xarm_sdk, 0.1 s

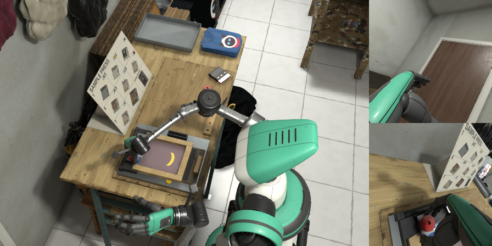R 606 -88 85, -6 1 -100, 65 -76 -4, 47, tips 14 16 124, 24 78 125, 7 77 125, -10 40 64, -21 39 58. L 450 326 457, 99 -12 -9, -15 -89 -44, 96, tips 15 12 123, 21 -106 124, 4 -106 125, -13 -107 122, -28 -104 102. Base. Camera 166 878 1640, 14 -61 -78, -96 -26 4
right.set_servo_cartesian([606.2, -88.4, 84.6, -177.4, 2.0, 40.6])
right.set_gripper_position(413)
right.move_thumb(14.3, 15.9, 124.1)
right.move_index(24.0, 77.8, 125.5)
right.move_middle(6.7, 77.5, 125.0)
right.move_ring(-9.9, 40.1, 64.2)
right.move_little(-20.8, 38.7, 58.2)
left.set_servo_cartesian([450.3, 325.8, 456.7, -101.6, -63.6, -86.8])
left.set_gripper_position(850)
left.move_thumb(15.0, 12.0, 123.1)
left.move_index(21.1, -105.6, 124.2)
left.move_middle(4.0, -106.2, 125.3)
left.move_ring(-12.6, -106.9, 121.5)
left.move_little(-28.1, -104.4, 102.2)
base.move(0.0, 0.0, 0.0)

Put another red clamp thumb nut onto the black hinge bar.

right.set_servo_cartesian([606.5, -88.4, 84.7, -177.4, 2.0, 40.6])
right.set_gripper_position(415)
right.move_thumb(15.3, 16.0, 124.1)
right.move_index(23.9, 77.6, 125.5)
right.move_middle(6.8, 77.4, 125.1)
right.move_ring(-9.9, 40.1, 66.2)
right.move_little(-20.8, 38.8, 59.3)
left.set_servo_cartesian([450.3, 325.6, 456.8, -101.5, -63.6, -86.8])
base.move(0.0, -0.1, 0.0)
